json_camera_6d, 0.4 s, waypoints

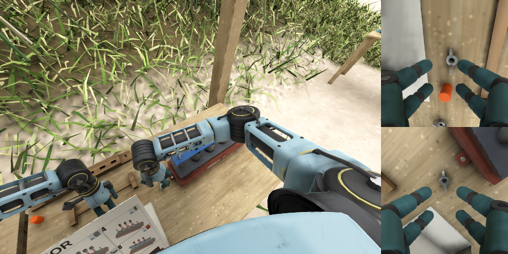R -131 218 565, 0 63 78, 100 7 -6, 31, tips 18 -24 131, 19 23 131, -19 24 131, -19 -23 131. L -305 298 533, 10 75 65, -53 -51 67, 31, tips 19 24 131, 19 -23 131, -19 -24 131, -19 24 131. Base. Camera 675, 0 -64 -77
{"right": {"position": [-0.131, 0.218, 0.565], "rotation": [0.096, -0.772, 0.628, 0.995, 0.074, -0.061], "gripper": 0.031, "thumb": [0.018, -0.024, 0.131], "index": [0.019, 0.023, 0.131], "middle": [-0.019, 0.024, 0.131], "ring": [-0.019, -0.023, 0.131]}, "left": {"position": [-0.305, 0.298, 0.533], "rotation": [-0.839, 0.418, -0.349, -0.534, -0.510, 0.674], "gripper": 0.031, "thumb": [0.019, 0.024, 0.131], "index": [0.019, -0.023, 0.131], "middle": [-0.019, -0.024, 0.131], "ring": [-0.019, 0.024, 0.131]}, "base": [0.000, 0.000, 0.000]}

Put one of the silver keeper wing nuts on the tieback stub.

{"right": {"position": [-0.129, 0.239, 0.592], "rotation": [0.001, -0.776, 0.631, 1.000, 0.006, 0.005], "gripper": 0.031, "thumb": [0.018, -0.024, 0.131], "index": [0.019, 0.024, 0.131], "middle": [-0.019, 0.024, 0.131], "ring": [-0.019, -0.024, 0.131]}, "left": {"position": [-0.307, 0.308, 0.536], "rotation": [-0.839, 0.416, -0.351, -0.534, -0.508, 0.676], "gripper": 0.031, "thumb": [0.019, 0.024, 0.131], "index": [0.019, -0.023, 0.131], "middle": [-0.019, -0.024, 0.131], "ring": [-0.019, 0.024, 0.131]}, "base": [0.000, 0.000, 0.000]}
